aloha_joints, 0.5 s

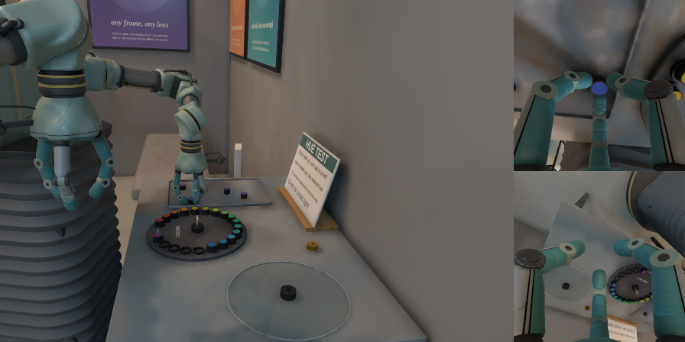R joints 96 67 -73 127 -125 135 85, 361 -321 254, 0 0 -100, -30 95 0, 39, tips 0 -28 147, 24 14 147, -24 14 147. L joints 78 48 -99 121 -134 94 12, 402 213 23, 0 0 -100, 82 -57 0, 21, tips 0 19 146, 16 -9 147, -16 -10 146. Torso joints 256. Base. Camera 676 -838 491, -7 94 -33, 99 9 5
[1.369, 0.839, -1.734, 2.108, -2.346, 1.639, 0.215, 0.15, 0.000, 0.019, 0.146, 0.016, -0.009, 0.147, -0.016, -0.010, 0.146, 1.674, 1.168, -1.281, 2.208, -2.174, 2.348, 1.479, 0.28, 0.000, -0.028, 0.147, 0.024, 0.014, 0.147, -0.024, 0.014, 0.147, 0.256, 0.000, 0.000, 0.000]

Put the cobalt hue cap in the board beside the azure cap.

[1.415, 0.834, -1.717, 2.131, -2.313, 1.681, 0.213, 0.01, 0.000, 0.008, 0.141, 0.001, -0.001, 0.139, -0.003, -0.002, 0.139, 1.674, 1.169, -1.281, 2.209, -2.174, 2.348, 1.479, 0.28, 0.000, -0.028, 0.147, 0.024, 0.014, 0.147, -0.024, 0.014, 0.147, 0.256, 0.000, 0.000, 0.000]
